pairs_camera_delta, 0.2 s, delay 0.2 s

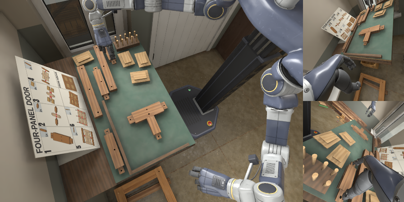R -242 -289 930, -8 39 92, 43 84 -32, 96, tips 15 -10 124, 23 99 126, 6 104 125, -10 40 66, -21 39 60. L 198 293 636, -8 39 92, 94 34 -7, 46, tips 15 -16 124, 24 -77 125, 6 -77 125, -10 -40 66, -22 -39 60. Base. Camera 825, 8 -39 -92

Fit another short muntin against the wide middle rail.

R: position x=-2 y=+8 z=+17 thumb thumb_x=+0 thumb_y=+0 thumb_z=+0 index index_x=+0 index_y=+4 index_z=-2 middle middle_x=+0 middle_y=+0 middle_z=+0 ring ring_x=+0 ring_y=+0 ring_z=+0 little little_x=+0 little_y=+0 little_z=+0 | L: position x=+0 y=+0 z=+0 grip=+1 thumb thumb_x=+0 thumb_y=+0 thumb_z=+0 index index_x=+0 index_y=+0 index_z=+0 middle middle_x=+0 middle_y=+0 middle_z=+0 ring ring_x=+0 ring_y=+0 ring_z=+0 little little_x=+0 little_y=+0 little_z=+0
